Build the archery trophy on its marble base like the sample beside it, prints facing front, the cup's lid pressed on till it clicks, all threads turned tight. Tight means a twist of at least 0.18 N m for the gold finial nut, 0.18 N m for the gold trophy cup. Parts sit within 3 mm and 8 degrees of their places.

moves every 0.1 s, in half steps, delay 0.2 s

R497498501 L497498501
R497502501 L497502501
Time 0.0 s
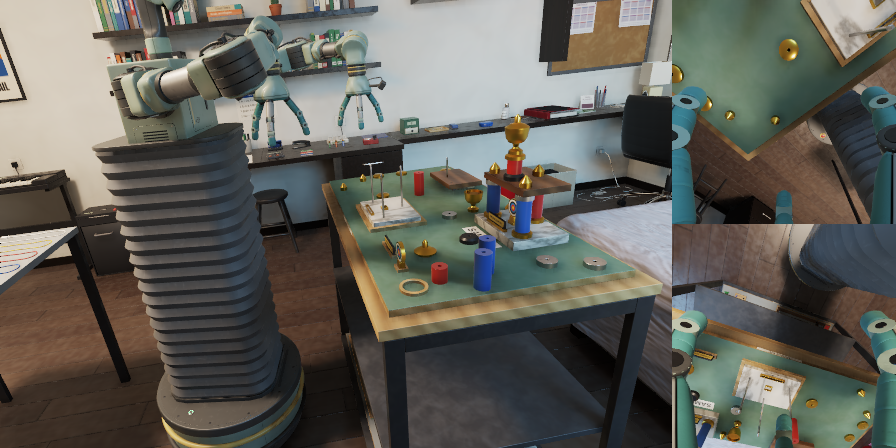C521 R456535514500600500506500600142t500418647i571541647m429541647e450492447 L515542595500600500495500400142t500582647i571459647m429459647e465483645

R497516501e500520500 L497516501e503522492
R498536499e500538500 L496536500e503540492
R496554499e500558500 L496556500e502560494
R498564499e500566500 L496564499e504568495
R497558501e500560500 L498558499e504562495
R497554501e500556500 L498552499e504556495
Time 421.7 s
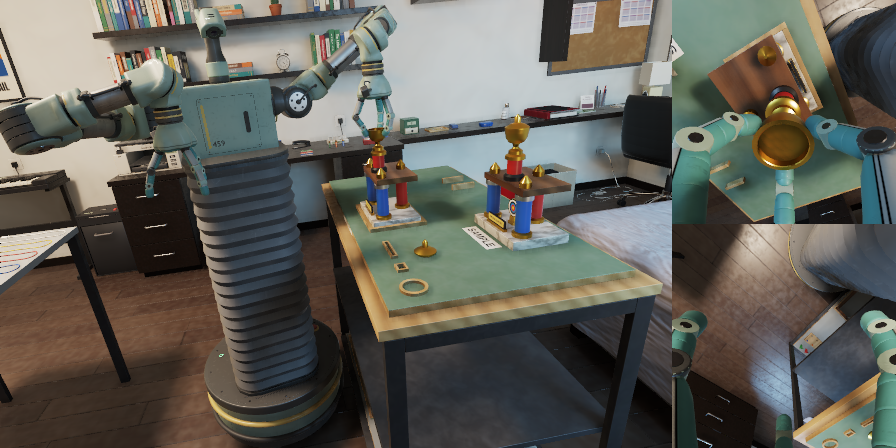C521 R401554479500600500595500531142t500418647i571541647m429541647e336510460 L523542535500600500400500505046t500530646i527484646m472485646e536469603

L499494504500640500500
L499494504500634500500
L497494503500596500500
L497494503500552500500
L497494503500518500500
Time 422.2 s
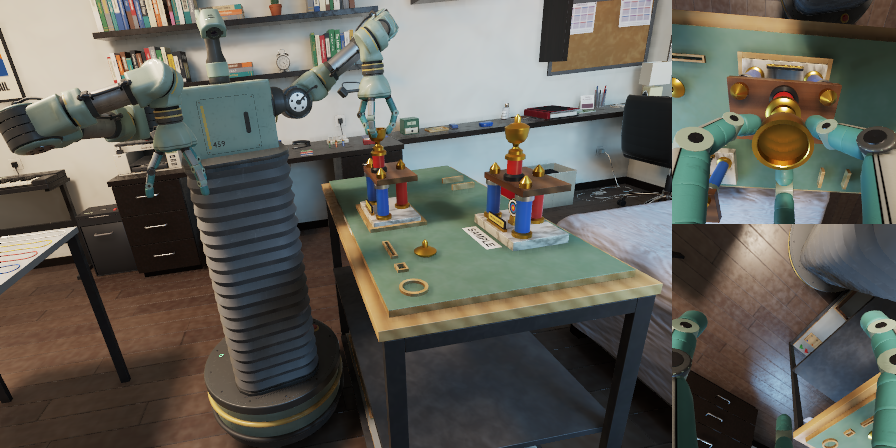C521 R401553479500600500595500531142t500418647i571541647m429541647e336510460 L523542535500600500446500584047t500530646i528484646m473485646e537471604

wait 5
L497492503
hold
hold
Lt500496499i494504498m506503499
Lt500499500i499500500m500501500
L497492503t500502500i501499500m499499500
Lt500503500i502499500m498499500
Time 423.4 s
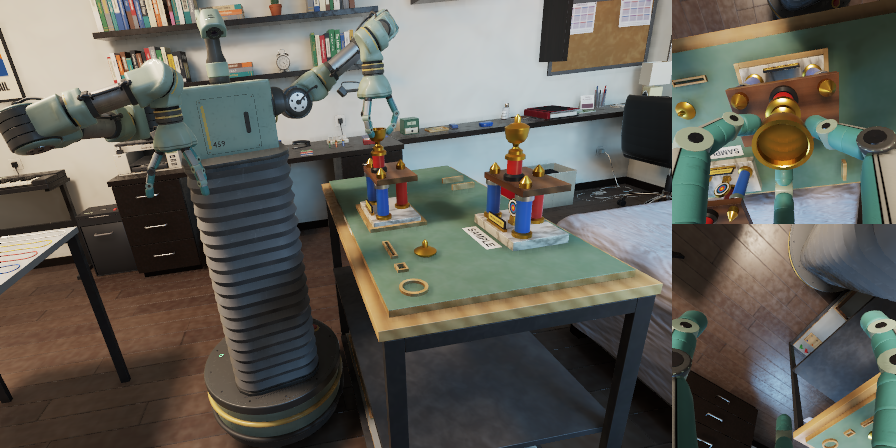C521 R401554479500600500595500531142t500418647i571541647m429541647e336510460 L523541535500600500453500588047t500531646i528484647m472484647e537471604

Lt500504500i503499500m497498500
Lt500506500i505498500m496497500
Li504498500m497498500
hold
Li501499500
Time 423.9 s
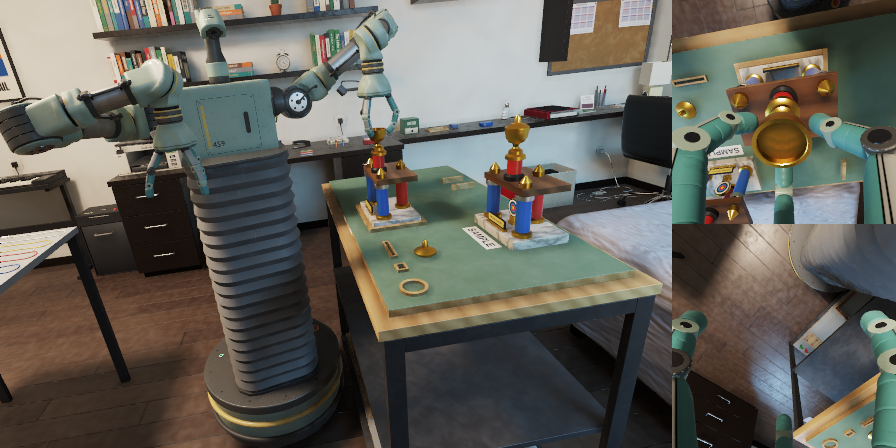C521 R401553479500600500595500531142t500418647i571541647m429541647e336510460 L523541535500600500453500588057t500536647i532482647m468481647e537471604

Lm499500500
hold
L497500503
L497500503500476500500
L497500501500432500500
L497498501500392500500
L497498501500368500500
L497498501500360500500
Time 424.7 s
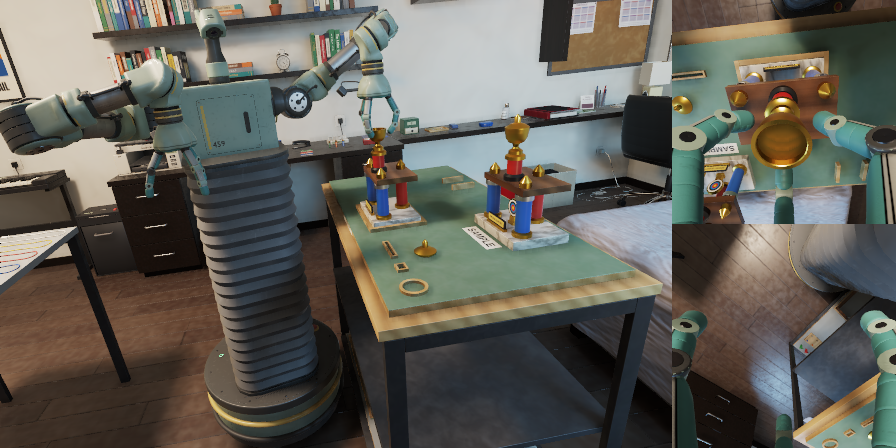C521 R401554479500600500595500531142t500418647i571541647m429541647e336510460 L523541535500600500436500577061t500538646i534481647m467481647e537471604

L497498501500358500500
L497498501500358500500
L497498501500358500500e500496494
L497496501500360500500
L497496501500360500500
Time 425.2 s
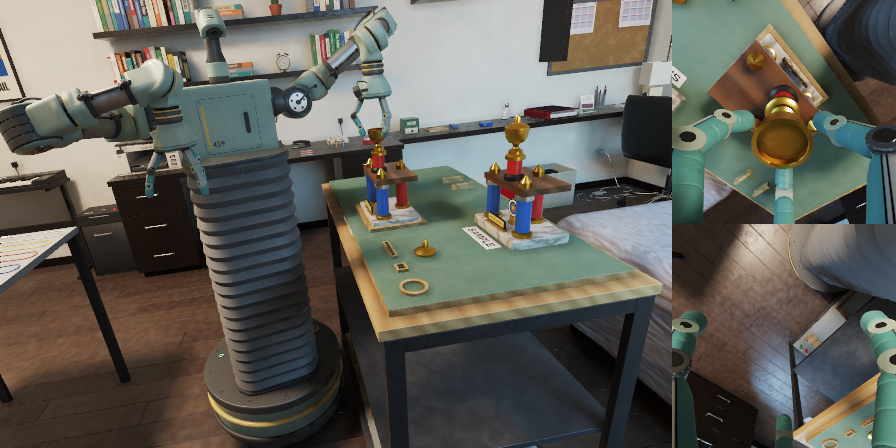C521 R401554479500600500595500531142t500418647i571541647m429541647e336510460 L523541535500600500401500488061t500538646i534481647m466481647e536469603

L497496501500360500500
L497498501499358497500
L497496501499358497500
L497498501500358500500
L499496502500358500500
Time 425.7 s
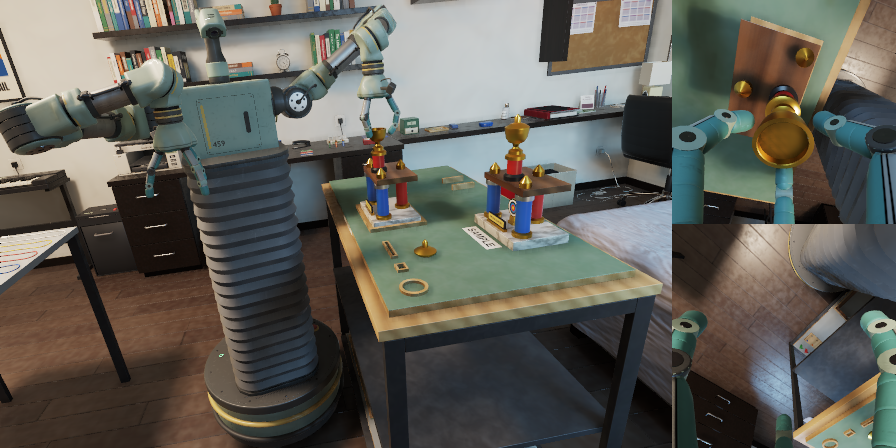C521 R401554479500600500595500531142t500418647i571541647m429541647e336510460 L523541535500600500458500409061t500538646i534481647m466481647e535468603

L499498502500358500500
L499496502500358500500
L497498503500360500500e496492494
L497496503500360500500
L499498504500358500500
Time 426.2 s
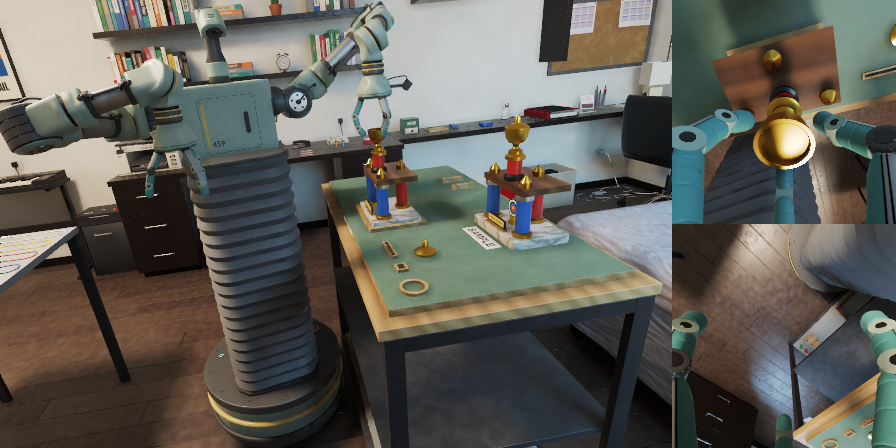C521 R401554479500600500595500531142t500418647i571541647m429541647e336510460 L523541535500600500556500417061t500538646i534481647m466481647e533465603

L499496504500358500500
L499498502498358499500
L497496503500360500500
L497498503500360500500
L497496503500358500500
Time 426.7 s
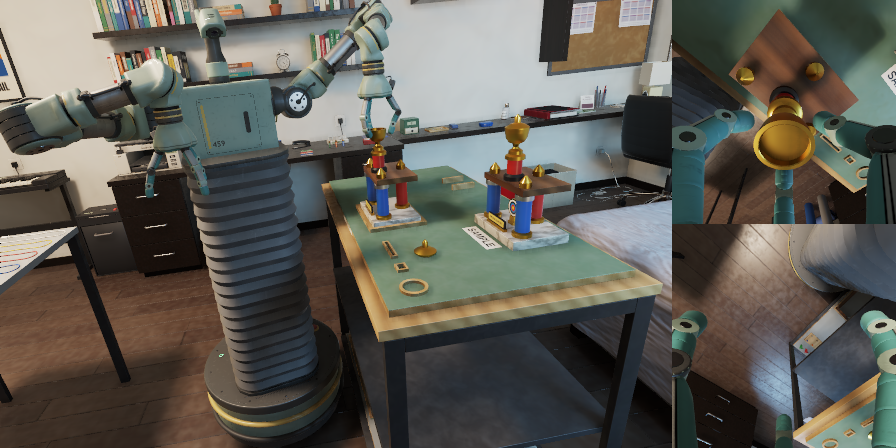C521 R401554479500600500595500531142t500418647i571541647m429541647e336510460 L523541535500600500600500504061t500538646i534481647m466481647e531462603

L497496501500358500500
L497498503500358500500e485482488
L497498503500360500500
L497498503500384500500
L497496501500426500500
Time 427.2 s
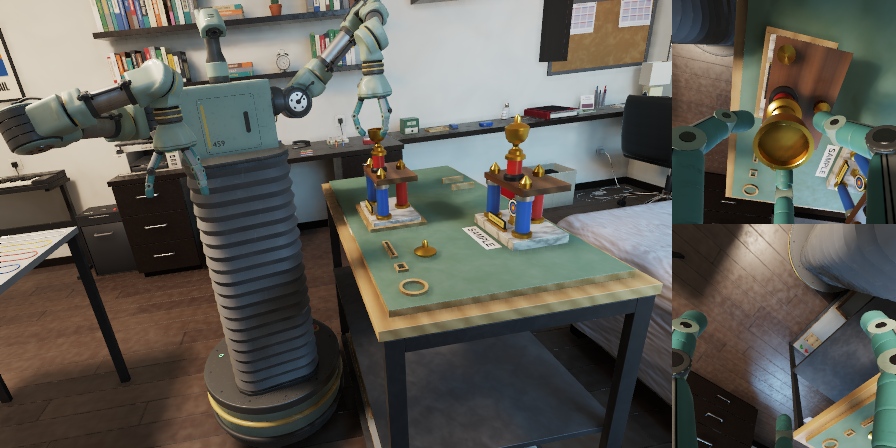C521 R401554479500600500595500531142t500418647i571541647m429541647e336510460 L523541535500600500549500587061t500538646i534481647m466481647e527458602

hold
hold
hold
hold
hold
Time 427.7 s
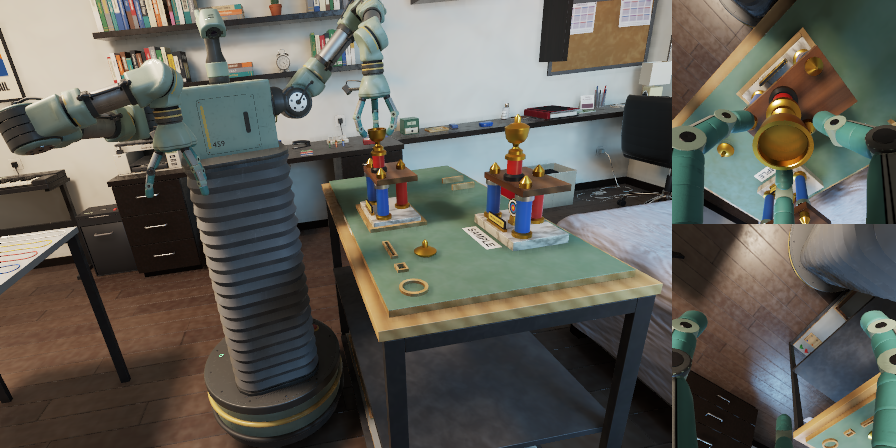C521 R401554479500600500595500531142t500418647i571541647m429541647e336510460 L523541535500600500509500600061t500538646i534481647m466481647e526456601

hold
L499500502
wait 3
L497498501
hold
hold
Lt500495500i495503500m505503500
L497496503
hold
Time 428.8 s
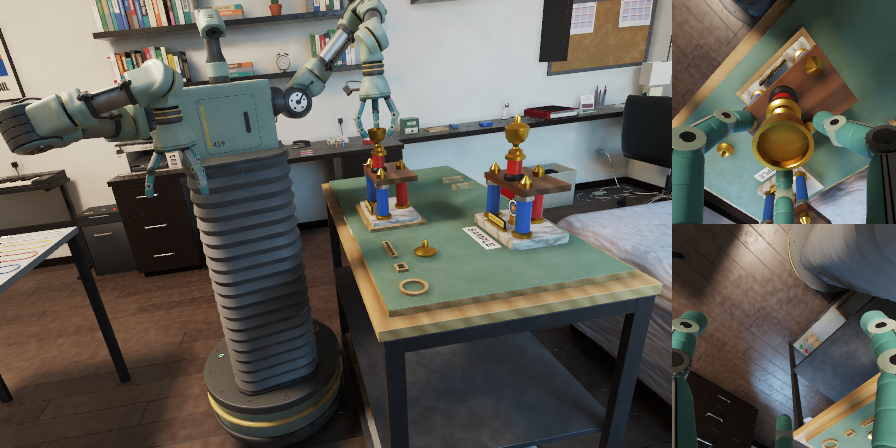C521 R401554479500600500595500531142t500418647i571541647m429541647e336510460 L523542535500600500509500600061t500538646i534481647m467481647e526457601

L497496503500508500500t500495500i495503500m505503500
L497498501500544500500t500495500i495503500m505503500
L497498501500588500500i495503500m501500500
L497498501500624500500t500499500i497502499m504501499
L497498501500638500500t500496498i494504497m508503497
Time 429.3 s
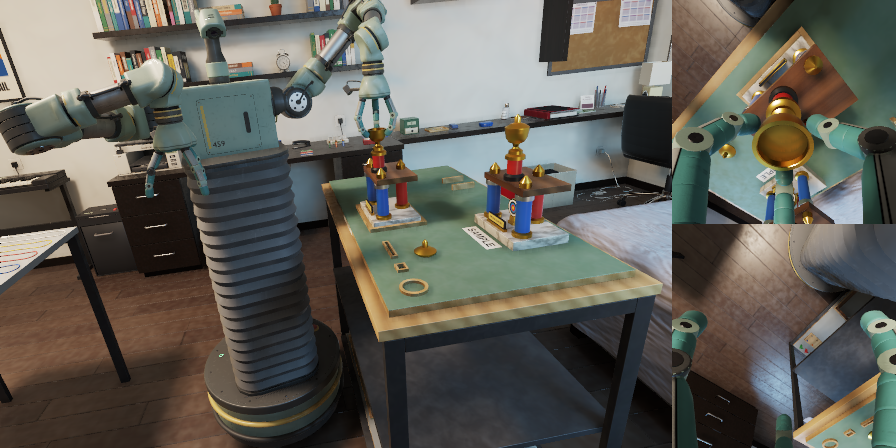C521 R401554479500600500595500531142t500418647i571541647m429541647e336510460 L523542535500600500521500598048t500531647i528484647m471484647e527458601

L497498501500640500500t500492497i490506496m513506495
L497498501500640500500t500491497i488507495m514506495
L497496501500642500500
L497496501498642499500
L497496501498642499500
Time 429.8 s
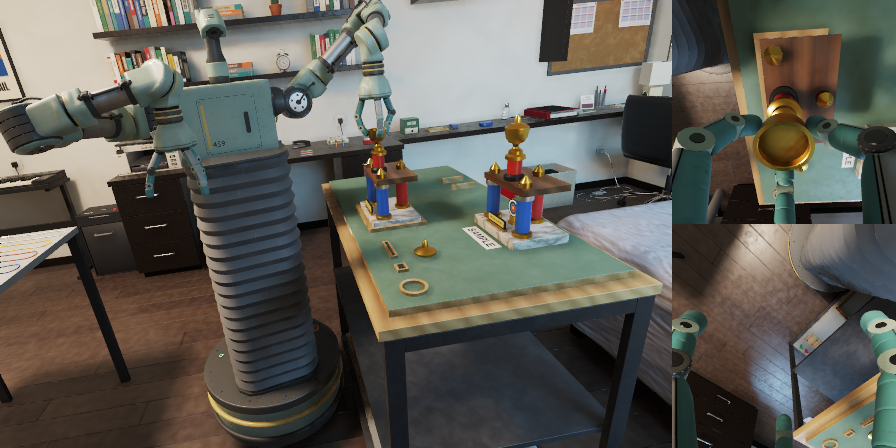C521 R401554479500600500595500531142t500418647i571541647m429541647e336510460 L523542535500600501593500538046t500531646i527485646m472485646e531462602

L496496500498642499500
L496496500501642498500
L496496500501642498500
L496496500500640500500
L496496500500640500500
